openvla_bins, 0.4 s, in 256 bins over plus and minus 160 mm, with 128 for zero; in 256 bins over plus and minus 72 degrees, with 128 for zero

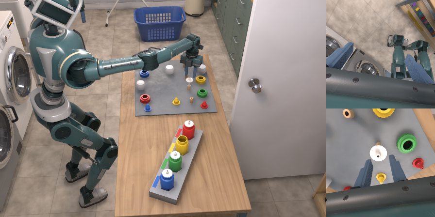R 150 -189 1816, 0 75 66, 91 27 -30, 36. L -501 -555 1986, 1 73 68, 55 57 -61, 110. Base. Camera 2017, 0 -73 -68

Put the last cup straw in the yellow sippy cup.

129 126 131 128 128 128 83 128 128 128 128 128 128 255 128 128 128
